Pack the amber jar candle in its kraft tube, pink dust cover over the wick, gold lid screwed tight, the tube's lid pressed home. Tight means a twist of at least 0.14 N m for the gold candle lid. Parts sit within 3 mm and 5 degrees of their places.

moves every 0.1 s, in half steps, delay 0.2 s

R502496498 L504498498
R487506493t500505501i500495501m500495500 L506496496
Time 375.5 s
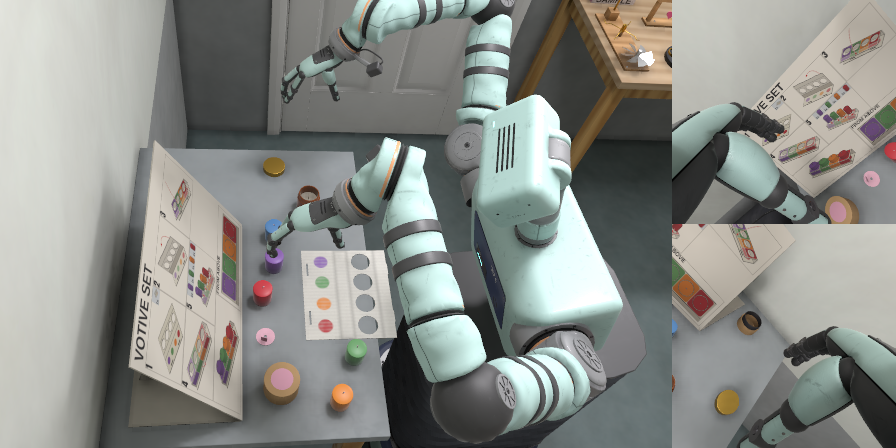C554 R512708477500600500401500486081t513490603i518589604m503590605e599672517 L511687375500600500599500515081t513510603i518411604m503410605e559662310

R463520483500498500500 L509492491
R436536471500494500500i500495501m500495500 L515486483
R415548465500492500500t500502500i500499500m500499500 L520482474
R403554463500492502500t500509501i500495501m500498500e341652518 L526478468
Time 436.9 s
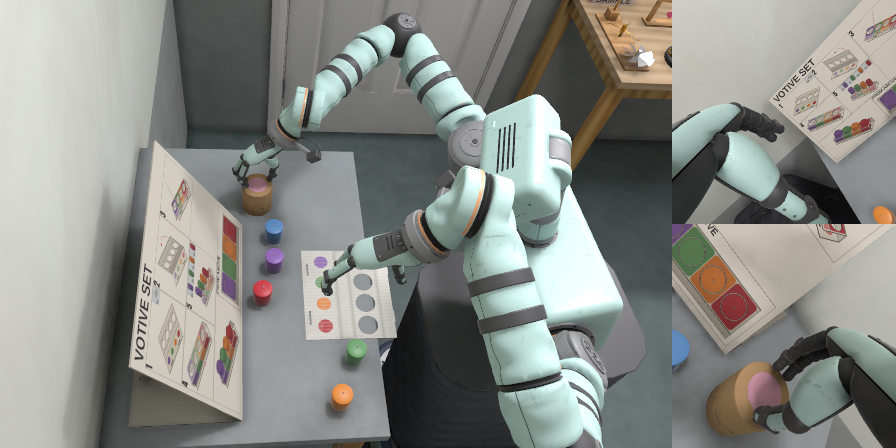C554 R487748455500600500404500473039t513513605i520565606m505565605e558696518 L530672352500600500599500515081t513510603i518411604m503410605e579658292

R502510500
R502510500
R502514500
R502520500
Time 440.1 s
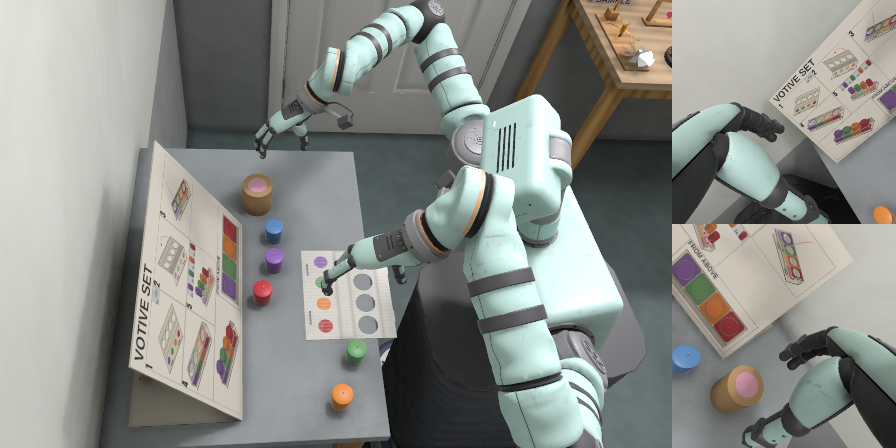C554 R500725456500600500404500473071t512498605i520581605m506581606e568688521 L530672352500600500599500515081t513510603i518411604m503410605e579658292

done
